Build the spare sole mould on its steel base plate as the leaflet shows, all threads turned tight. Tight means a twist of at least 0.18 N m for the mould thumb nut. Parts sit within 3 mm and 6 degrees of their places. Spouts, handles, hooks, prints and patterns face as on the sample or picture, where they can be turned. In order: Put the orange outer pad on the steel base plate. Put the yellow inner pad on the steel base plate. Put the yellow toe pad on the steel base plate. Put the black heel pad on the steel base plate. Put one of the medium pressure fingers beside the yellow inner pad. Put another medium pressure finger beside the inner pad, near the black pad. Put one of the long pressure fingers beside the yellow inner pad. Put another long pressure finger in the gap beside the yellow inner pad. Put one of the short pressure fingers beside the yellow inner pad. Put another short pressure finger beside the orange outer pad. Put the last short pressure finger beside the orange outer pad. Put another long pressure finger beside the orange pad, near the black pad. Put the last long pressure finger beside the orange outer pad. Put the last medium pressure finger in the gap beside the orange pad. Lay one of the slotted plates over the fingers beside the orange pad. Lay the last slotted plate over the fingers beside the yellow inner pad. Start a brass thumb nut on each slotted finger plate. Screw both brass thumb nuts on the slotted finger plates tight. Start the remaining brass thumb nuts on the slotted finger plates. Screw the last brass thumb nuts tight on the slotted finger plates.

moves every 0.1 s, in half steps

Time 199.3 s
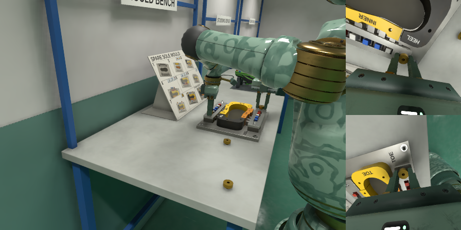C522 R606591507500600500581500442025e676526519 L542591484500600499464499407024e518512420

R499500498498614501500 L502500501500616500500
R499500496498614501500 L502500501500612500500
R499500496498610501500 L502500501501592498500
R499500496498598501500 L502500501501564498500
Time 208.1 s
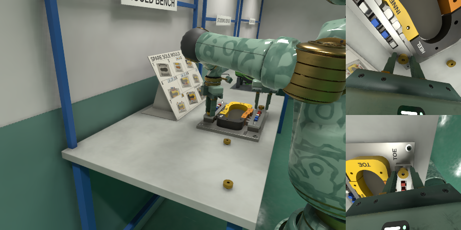C522 R606591506500600499597500474036e677535518 L542591484500600499526499404036e517515420

R500498500502386501500 L500498500500386500500
R502498499500384500500 L500498500500384500500
R502500499500384500500 L500500500500384500500
R500500500500386500500 L500500500500386500500
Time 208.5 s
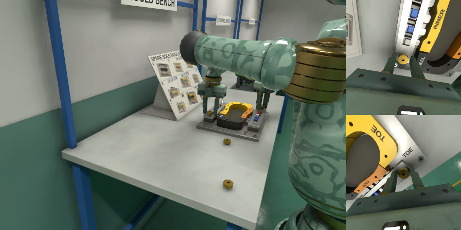C522 R606591506500600500584500554036e677532519 L542591484501600499589499454036e517517420

R500498500500384500500 L501500498500384500500
R500498500500384500500 L501498498499382502500
R501498498500384500500 L501498498499384502500
R500500500501384502500 L500500500500386500500
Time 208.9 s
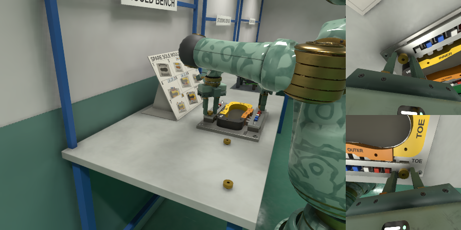C522 R606591506501600500506500600036e676528519 L542591484500600499589500545036e516519419

R500500500501384502500e499478502 L500500500500384500500
R501498498500386500500 L501498498500384500500
R501498498500384500500 L501498498500384500500
R501498498500384500500 L501500498500384500500
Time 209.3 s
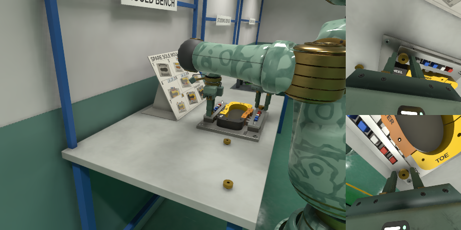C522 R606591506500600499431500572036e676525520 L542591484501600499527501596036e515521418

R500498500502384501500 L500500500500384500500
R500498500502384501500 L500500500500384500500
R501500498500386500500 L501498498498386499500
R501500498501386498500 L501500498498384499500
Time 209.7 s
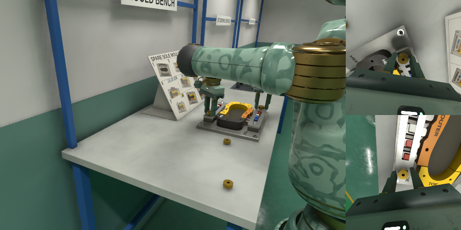C522 R606591506499600500400499497036e675522520 L542591484501600499447501585036e515525418

R502498501501388498500 L501500498500388500500
R500498500500408500500 L500500500499408502500
R500498500500436500464 L500498500500436500464
R502500499500486500500 L502498499500486500500
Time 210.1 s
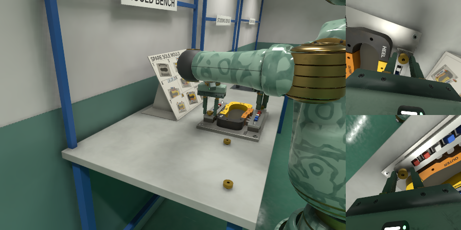C522 R606591506500600499423500436031e674520520 L542591484501600499406501534026e515528418

R501500498500534500500 L501498498500536500500
R501500498500578500500 L501498498500578500500
R501500498500604500500 L501498498500602500500
R501500498500616500500e502508499 L501498498500614500500
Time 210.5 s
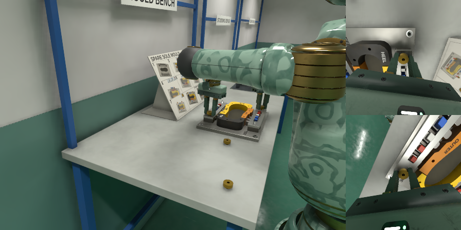C522 R606591506500600500403500477025e675522520 L542591484500600499431501572026e515526418

R501500498500616500500 L501498498500616500500
R501500498500614500500 L500498500500616500500
R501500498500616500500 L500498500500616500500
R501500498500616500500 L500498500500616500500
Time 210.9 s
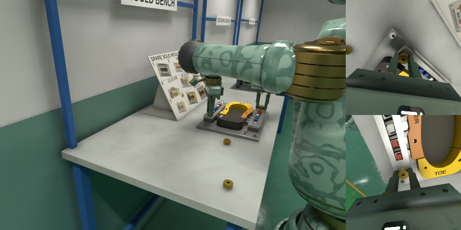C522 R606591507500600500417500556025e675524520 L542591484500600499507501600026e516522419

R501500498499616502500 L500498500501616498500
R501500498499616502500 L500498500501616498500
R501500498500616500500 L500498500500616500500
R501500496498616499500 L500498500502616501500
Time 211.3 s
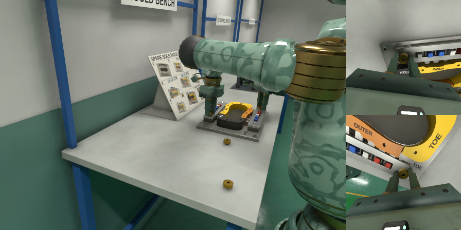C522 R606591507500600500487500599025e676528519 L542591484501600498579501561026e516519419

R501500496498616499500 L500498500502614501500
R501500496498614499500e502512499 L502498501502614499500
R501500496498616499500 L502498501502616499500
R499500496498614501500 L502498501502616499500
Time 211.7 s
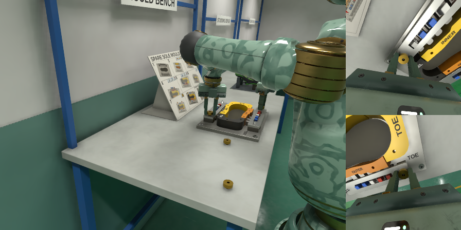C522 R606591507500600500556500583025e676530519 L542591484500600498600500494026e517516420

R499500496498614501500 L502498501501616498500
R499500496498616501500 L502498501501616498500
R499500496498616501500 L502498501501616498500
R499500496498616501500 L502498501501616498500
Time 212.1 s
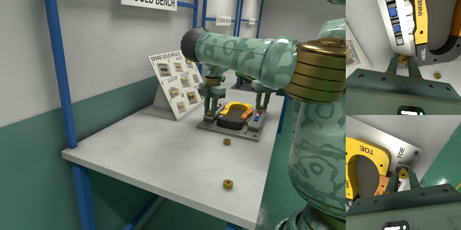C522 R606591507501600500600499503025e676534518 L542592484500600499554499416026e517514420

R499500496498616501500e503514497 L502498501501616498500
R499500496499616502500 L504498501501616498500
R499500496499614502500 L504498501501616498500
R499500496499616502500 L504498499501616498500
